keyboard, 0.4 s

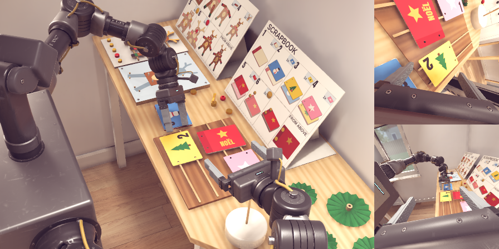R 108 758 721, -44 19 88, 89 -3 45, 110. L -23 1016 1100, 22 78 -58, -39 -48 -79, 110. Camera 1078, 1 68 74, 100 -1 0

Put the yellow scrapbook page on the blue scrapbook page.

L> d5 r3 s32 i7 e27 l21
